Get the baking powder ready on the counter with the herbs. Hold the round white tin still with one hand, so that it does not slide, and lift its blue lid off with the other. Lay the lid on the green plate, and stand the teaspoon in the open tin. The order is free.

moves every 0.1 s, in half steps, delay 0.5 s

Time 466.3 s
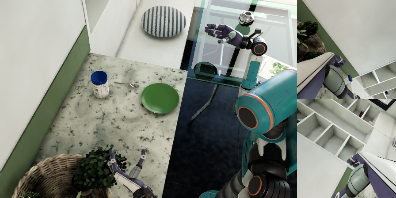C553 R584721514408484465464502593093t515490622i521603619m504605623r487605619l472601598e634803471 L491730366506488599598483492093t515510622i521397619m504395623r487394619l472399598e562796303

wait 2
Ri501500500r500493502l500498501
Ri502500500m501500500r500464501l501481507
Rm502500500r501442485l504457503
Rm502500500r503440464l509440482
Ri501500500r504463462l509453467
Rr503485473l507476471
Rr501496488l502494488
Rr500499495l501499498
R494498498501500498500l501499497 L499498512
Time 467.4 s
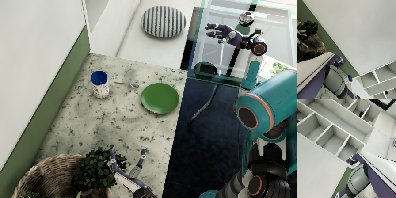C553 R584721514408484465464502593093t515490622i523603619m505605623r487569620l473580605e634803471 L491730366506488599598483492093t515510622i521397619m504395623r487394619l472399598e562796303

R483498496503498495500r500500498 L497496529497498501500
R463500494507496490500 L493494549493498503500
R442498489512494486500l501500499 L489494565492498504500
R421496485516490480500 L488494579491496503500
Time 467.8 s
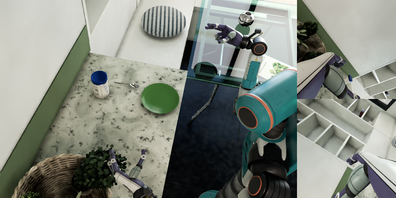C553 R584721514408484465464502593093t515490622i524603619m506605623r491532581l481533574e634803471 L491730366506488599598483492093t515510622i521397619m504395623r487394619l472399598e562796303

R406496482520488475500 L487492586491496503500
R397498481521488473500 L486490588491496503500
R394496478521490473500e488450564 L486492588489496502500
R394494478521490473500e483440568 L485496586488496504500
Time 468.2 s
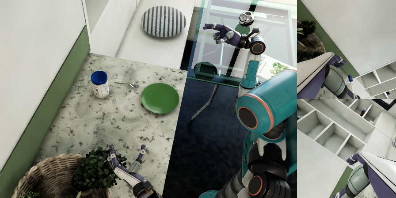C553 R580721514408489463463500593093t515490622i524603619m506605623r491532579l481532571e634802472 L490729372505491599598484493093t515510622i521397619m504395623r487394619l472398598e560796305

R395494477522488474500e483426571 L484500581489496505500
R395494477522488474500e480414571 L479506580491496503500
R391494479521488473500e476400571 L470514583491496503500e473478542
R397496481520490475500e475394565 L466518578491496503500e473474530
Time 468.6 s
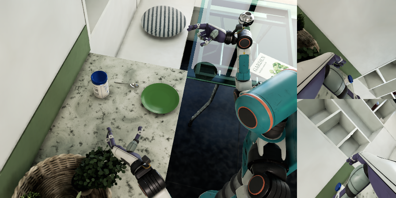C553 R560721509411511455455495589093t515490622i524603619m506605623r491532579l481532571e634794483 L486728390503498600599486497093t515510622i521397619m504395623r487394619l472398598e551793315

R409496481519490476500e473394554 L469518566491496503500e474474524
R419494484516492480500e466398542 L474516560491498503500e474470514
R424494487515492481500e447422524 L473514554493498503500e475470512
R421496485514492483500e416456506 L468516546493496503500e477470509
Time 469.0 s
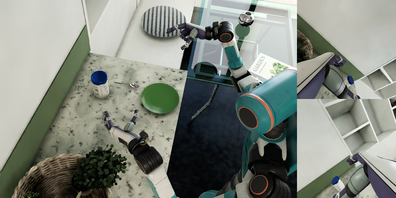C553 R536721504420535451445490583093t515490622i524603619m506605623r491532579l481532571e630779498 L482729408500506600599488501093t515510622i521397619m504395623r487394619l472398598e545789327

R420496482514492483500e395478491 L472516549493496503500e478470514
R411494478517490478500e375478478 L469516559491496503500e472458517
R396494475521488476500 L466520571491496503500e465446522
R387494474522488474500 L461522575491496503500e473452542
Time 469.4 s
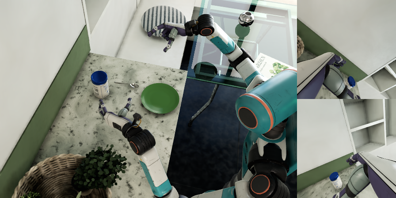C553 R516722500433556452437490577093t515490622i524603619m506605623r491532579l481532571e624756510 L475733424498514599600491503093t515510622i521397619m504395623r487394619l472398598e538783333

R387496474522488474500 L461524575491496503500e486464563
R392494474522488474500 L464520577489496505500
R394496474521490476500 L464520577488496504500
R403498475519490479500 L465522573489496502500
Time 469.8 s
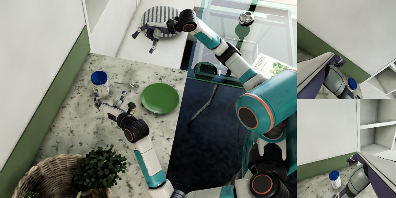C553 R499722496446571455430492571093t515490622i524603619m506605623r491532579l481532571e602748509 L469737436495519598600493506093t515510622i521397619m504395623r487394619l472398598e533775336

R418498478517492482500 L468520568492496502500e499452565
R444496486511494488500 L474516555493496503500e496448548
R468496490507498493500 L481508538495496504500e495454535
R486498495504500498500 L491504520497498501500
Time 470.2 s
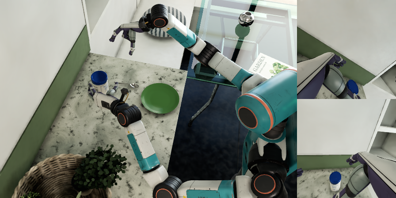C553 R475722491466587464422496563093t515490622i524603619m506605623r491532579l481532571e574736497 L459742453492526596600497509093t515510622i521397619m504395623r487394619l472398598e529766347

hold
R500500500
hold
hold
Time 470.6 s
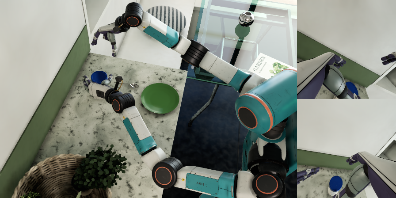C553 R458722487482595473418500557093t515490622i524603619m506605623r491532579l481532571e557719479 L451747468489533594599500512093t515510622i521397619m504395623r487394619l472398598e528754363

L502498501e491484492
Le485470483
Le482464480
Le485462483
Le487460484
